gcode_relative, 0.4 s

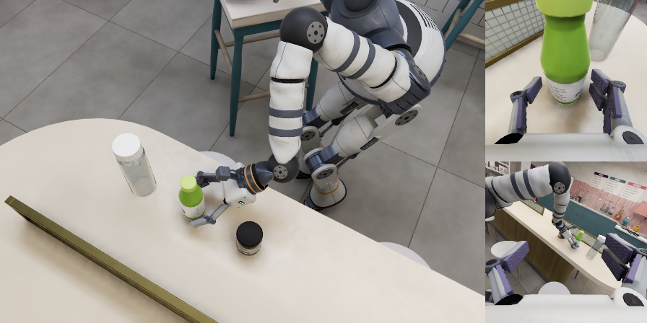R 314 -99 260, 22 97 -7, 91 -18 36, 120. L 563 306 41, 84 -9 -53, -11 -99 0, 84. Camera 576 695 892, -15 -48 -87, -96 27 2

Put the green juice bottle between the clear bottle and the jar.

T2 G91 G1 X-58.7 Y5.9 Z49.6 A-0.5 B-6.3 C-5.8 S83.7
